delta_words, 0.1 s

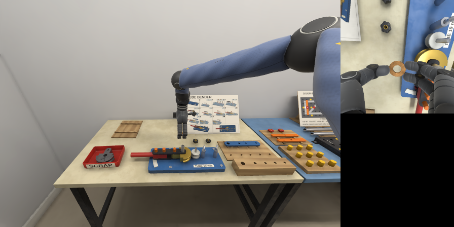R 66 474 661, 0 100 1, 2 1 -100, 32, tips 0 -29 159, 15 25 160, -15 25 160. Base. Camera 584, 0 45 90, 100 0 0

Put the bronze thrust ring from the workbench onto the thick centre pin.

R right 2 up 20 near 64 tipnear 1 close 15t500504498i500497499m500496499 B500500500
